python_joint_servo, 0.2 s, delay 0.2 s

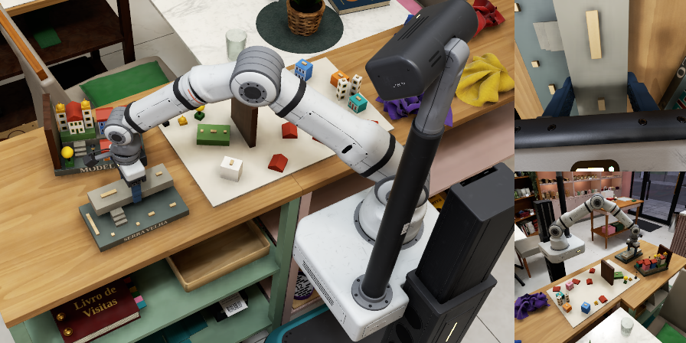R joints -49 51 81 0 48 -42, 482 477 60, 0 0 -100, 100 1 0, 62. Torso joints 530. Base. Camera -591 812 1437, 54 -36 -76, -50 -86 5
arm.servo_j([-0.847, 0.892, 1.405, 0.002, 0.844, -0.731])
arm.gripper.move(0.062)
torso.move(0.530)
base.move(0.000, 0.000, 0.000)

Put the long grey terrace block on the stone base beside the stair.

arm.servo_j([-0.849, 0.917, 1.403, -0.006, 0.825, -0.724])
arm.gripper.move(0.052)
